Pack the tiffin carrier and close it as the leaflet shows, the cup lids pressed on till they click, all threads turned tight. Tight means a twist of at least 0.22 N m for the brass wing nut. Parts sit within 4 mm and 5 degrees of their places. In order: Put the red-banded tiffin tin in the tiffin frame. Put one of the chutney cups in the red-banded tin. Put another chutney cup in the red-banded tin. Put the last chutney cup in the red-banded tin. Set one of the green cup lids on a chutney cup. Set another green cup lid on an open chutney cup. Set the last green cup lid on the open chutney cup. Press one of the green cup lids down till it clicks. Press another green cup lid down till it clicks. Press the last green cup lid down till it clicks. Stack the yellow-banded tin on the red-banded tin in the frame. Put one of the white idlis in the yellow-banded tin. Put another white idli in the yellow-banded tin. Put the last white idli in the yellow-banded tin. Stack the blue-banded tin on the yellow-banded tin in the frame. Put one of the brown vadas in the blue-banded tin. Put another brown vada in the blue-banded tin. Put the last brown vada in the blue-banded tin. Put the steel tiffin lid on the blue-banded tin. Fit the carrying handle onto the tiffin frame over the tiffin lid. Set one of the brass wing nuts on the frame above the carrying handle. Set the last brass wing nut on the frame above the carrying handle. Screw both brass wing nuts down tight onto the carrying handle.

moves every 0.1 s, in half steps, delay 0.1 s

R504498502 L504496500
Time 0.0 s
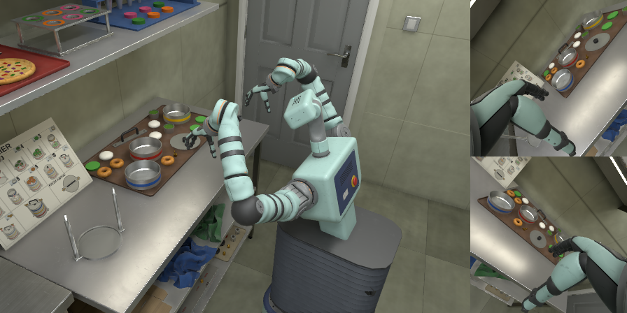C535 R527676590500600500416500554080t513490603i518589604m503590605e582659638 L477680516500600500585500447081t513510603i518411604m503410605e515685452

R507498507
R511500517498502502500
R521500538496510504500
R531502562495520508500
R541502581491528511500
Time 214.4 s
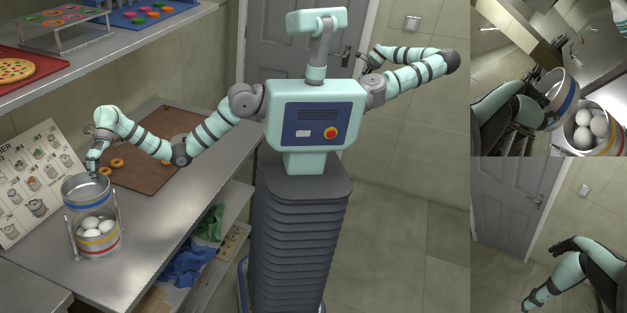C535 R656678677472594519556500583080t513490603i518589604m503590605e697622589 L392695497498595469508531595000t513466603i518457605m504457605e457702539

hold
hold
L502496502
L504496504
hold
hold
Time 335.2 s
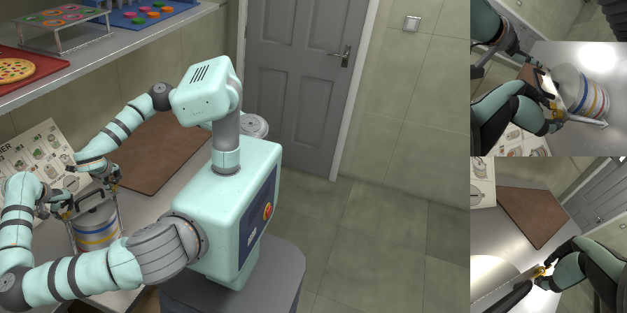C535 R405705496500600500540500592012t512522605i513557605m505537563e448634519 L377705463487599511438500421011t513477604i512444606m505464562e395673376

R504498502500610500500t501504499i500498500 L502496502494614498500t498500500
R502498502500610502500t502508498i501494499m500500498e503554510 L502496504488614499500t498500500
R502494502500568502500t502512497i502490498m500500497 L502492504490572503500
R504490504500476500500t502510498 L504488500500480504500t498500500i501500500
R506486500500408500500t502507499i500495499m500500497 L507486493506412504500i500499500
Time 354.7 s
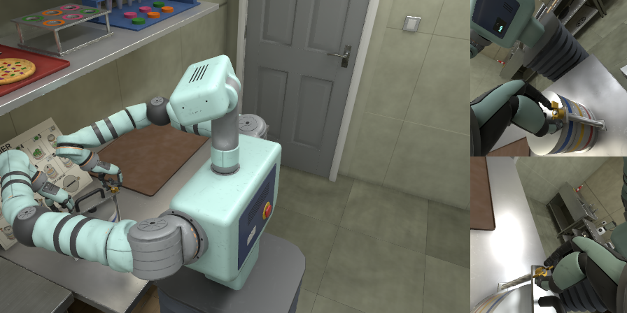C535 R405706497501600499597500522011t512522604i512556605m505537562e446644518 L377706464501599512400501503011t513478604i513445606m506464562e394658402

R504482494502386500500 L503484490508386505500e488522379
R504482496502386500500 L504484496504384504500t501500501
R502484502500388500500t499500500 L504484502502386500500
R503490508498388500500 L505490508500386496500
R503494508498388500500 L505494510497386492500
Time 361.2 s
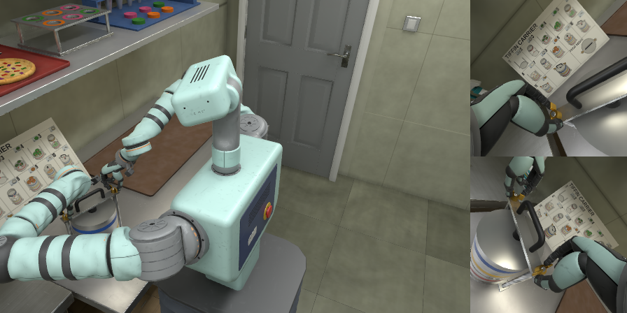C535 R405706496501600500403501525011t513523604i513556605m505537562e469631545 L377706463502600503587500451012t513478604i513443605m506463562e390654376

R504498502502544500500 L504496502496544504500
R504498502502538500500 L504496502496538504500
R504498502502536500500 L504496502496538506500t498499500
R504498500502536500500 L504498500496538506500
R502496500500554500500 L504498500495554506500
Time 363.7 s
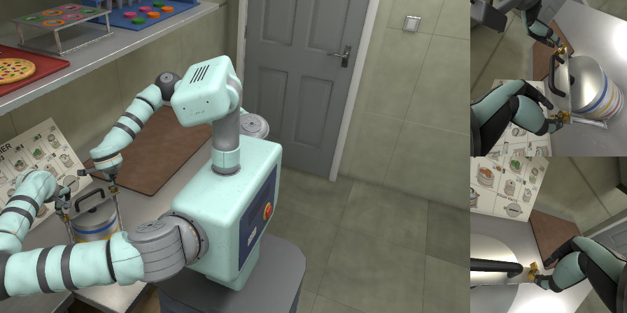C535 R406702497501600500469500595011t513523604i512556605m505537562e454627527 L377702463488599498505499400011t513477605i513444605m506463562e391655368

R502500500498390500500 L502498500509388485500
R502498502498388500500 L500496500513386487500
R504498504498388500500 L500496500515386489500
R504498504496390500500 L502496500515388493500
R502498502496392498500 L502498498514390497500
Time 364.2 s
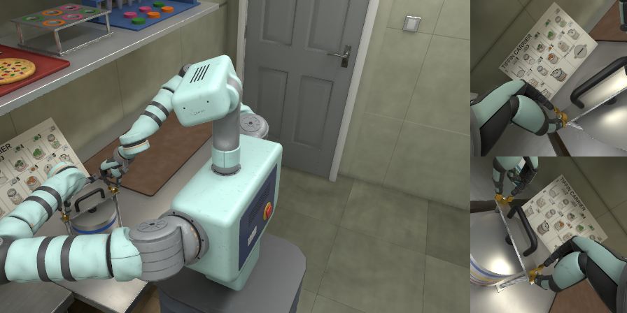C535 R406702496501600501401501517011t513523604i512556605m505537562e471627545 L377702463503600505590499457011t513477605i513444605m506463562e390652376

R498496502498414500500 L502498496510412501500
R496494500496460502500 L502496496504456502500
hold
R500498496500500500500
hold
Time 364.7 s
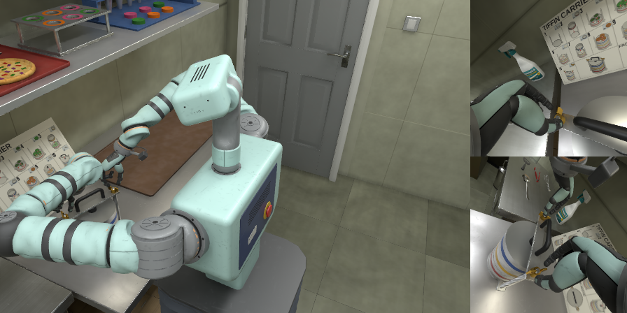C535 R406702497500600500410500457011t513523604i512556605m505537562e478626549 L377702464498599514598500517011t513477605i513444605m506463562e390648388

hold
R502514500 L502516500
R502528500 L502530500
R500522498500504500500 L502522500498504500500
R502510498500516500500t500502500i500497500 L502508500498514500500t500497500i500502500
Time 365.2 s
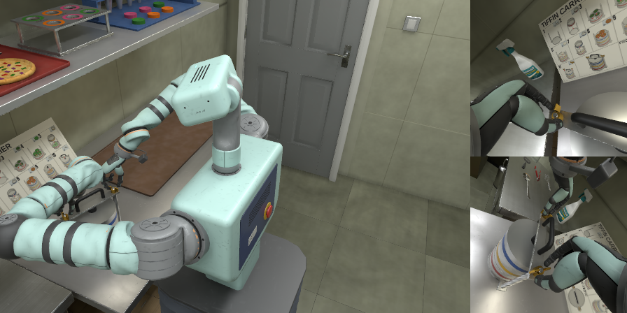C535 R406705497500600500410500457011t513523604i512556605m505537562e477628549 L377706463498599514599500517011t513477605i513444605m506463562e390650388

R504502498500550500500t500505500i501494500 L502500498496544500500t500494500i500504500
R504498498502584500500 L502496498490576501500
R502496498502602500500t500504500i500499499 L502496498488590503500t500495500i501505500
R502496498500606502500t500504500i500500499 L502498500486594505500t500499499i501502499
R502498500502604502500t500503499i500493498 L502498502487594507500t500493498i501508498m500500499
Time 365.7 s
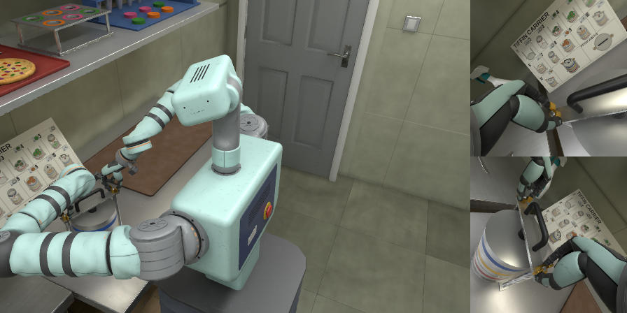C535 R405707496501600500401501513006t513527605i513554606m505537562e471632547 L377707463502600506594500467006t513473605i512445606m506464562e390654379

R502498502502604500500t502509497i502487497m500500498 L504496502491588509500t500487495i502513495m500500497
R502498502502604498500t502515495i502482495m500500497 L504496502495554506500t500486495i502514495
R502496500502600498500t502514495i502485495 L502496502498522504500t499492498i501508498m500500497
R504496500502584500500t502513496i501489496m500500497 L504496502498528504500i501506499m500500497
R506496502502566500500t504514495i502487495 L504496502496546506500t498491497i501507498
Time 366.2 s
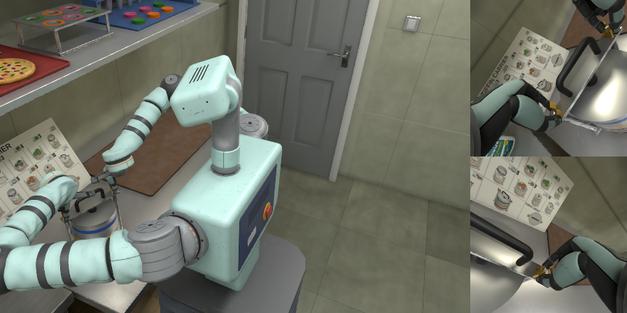C535 R405707496500600499457501590004t511527604i513550605m505537559e455632530 L377707463497600498558500419004t515472604i513448605m506463559e391655371

R504496502500558500500t505515495i503486495m500500497 L504496502497554508500t498492497i501506498m500500497
R504496500500558500500t504511497i501491497 L506496500497558508500i501507498
R504496500500556500500t505509498i501492498m500500497 L506496500499558508500t498491497i502509497m500500497
R502496500500556500500t506511497i500491497e486522481 L506496500499558508500t498491497i502511497
R502496500500556500500t507513496i501489496m500500498 L506496500498558506500t497489496i502513496m500500498
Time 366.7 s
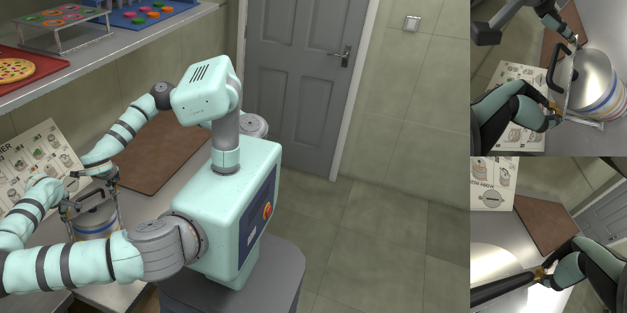C535 R405707496500600500515500599004t508527604i514550605m505537556e449634522 L377707463489599499512500401004t516471604i513447605m506463556e391654368

R502496502500556500500t509514496i502487495m500500498 L506496500500558506500t497487496i503514495m500499498
R504496500500558500500t510515495i502486494 L506496500500558506500t496486495i503515495
R504496500500558500500t512516495i502485494m500501498 L506496498500560504500t495486495
R502496500500556500500t513517495i502484494 L508496497502560504500t493486495
R500496500500554500500 L508496497502556504500i503515495
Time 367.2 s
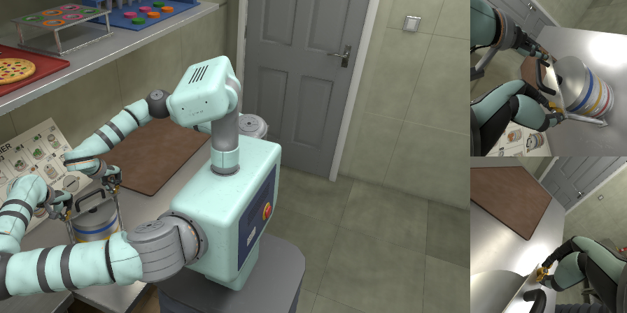C535 R406707496500600500564499577003t505528603i514550605m505537553e446639518 L377707463486599506459500409003t520471604i513448605m506462553e391658371

R502496500498534500500 L508498497500538502500t494485495
Rt516514495i500483493
hold
hold
R502496498498494500500t515515496i503485495 L508500497498496502500t494486495
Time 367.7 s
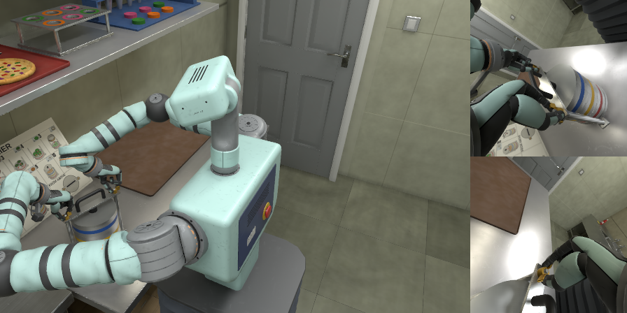C535 R405707497500600500581499558002t503530603i513550605m505538552e446641517 L377707464488599511437501422001t523470604i513450604m506462553e391661374

R500496500498456500500t508507499i501493498 L508500497498456502500t495493498i501506498
R502494500498422500500t499500500i499500500e507478509 L508498497498422502500t499500500i500499500
R502484500500442500500t497499500i499501500 L508488499500444502500t501501500
R502472502500478500500t495501499i500499500 L506472502t503500500
R504450504t498500499i500499499 L504450500500496500500t502501500
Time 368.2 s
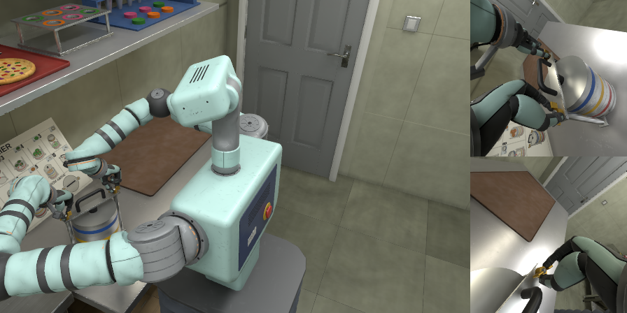C535 R406705496500600500553500585004t505528603i513552606m505538552e447637518 L377706463484599505471500404004t521471604i513448605m506462553e391656369

R508426503t499498499i500501499 L504426496t501502500i500499500
R518412503t504491501i500508500m500499504 L511412485t496510500i500491500m500501504
R528408504t507486502i500514500m500499503 L516408477t493516500i499484501
R541420507t508484502i500515500m500499506 L521420466t492515500m499501507
R549438510m500500505e532460526 L525436460t494511500
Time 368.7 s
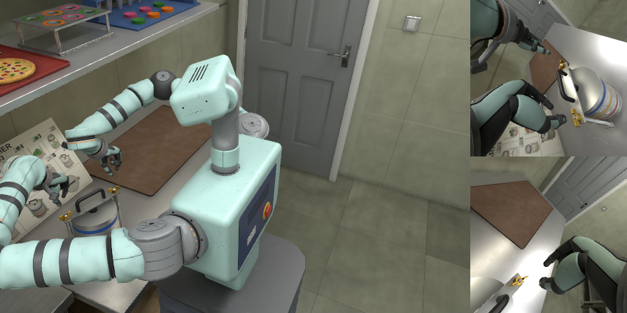C535 R409686497500600500551500586013t506522603i513558606m505537555e452621520 L379686460483598505473500404014t520479604i513441605m506463555e391645365

R543460511t503493500m500500505 L521460466t496505500m500500505
R531482510m500500504 L516482477m500500503
R514494505t501499500m500500503 L509492489
R504498502
Rm500500501
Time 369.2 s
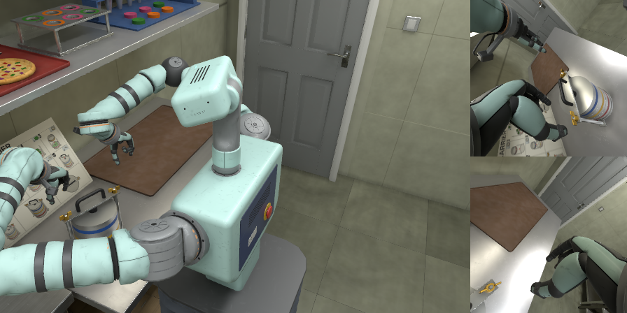C535 R418677499500600500551500586029t512511604i513568605m505537561e458615526 L384677452483598505473500404028t513489604i512433605m505464562e394639357

L502498500
hold
hold
hold
R504498502 L504498502
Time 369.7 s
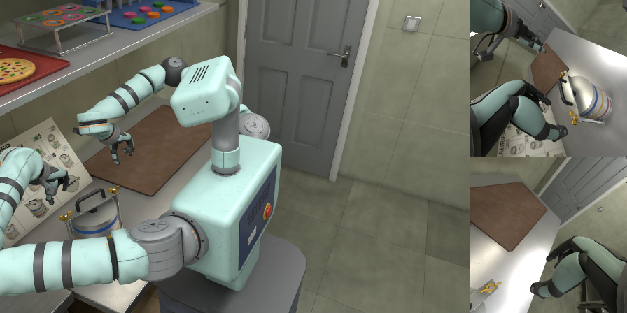C535 R417677499500600500551500586029t512511604i513568605m505537562e458615526 L383677452484599505473500404029t513489604i512433605m505464562e394639357

hold
hold
hold
hold
hold
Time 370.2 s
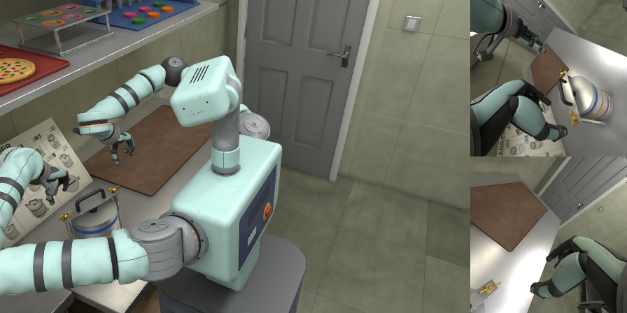C535 R418677499500600500551500586029t512511604i513568605m505537562e458615526 L383677452484599505473500404029t513489604i512433605m505464562e394639357

hold
hold
hold
hold
hold
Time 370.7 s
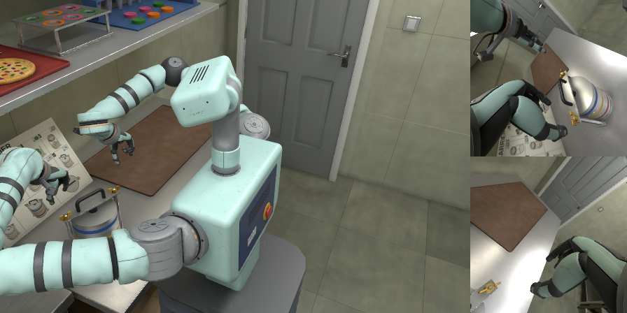C535 R418677499500600500551500586029t512511604i513568605m505537562e458615526 L383677452484599505473500404029t513489604i512433605m505464562e394639357

done
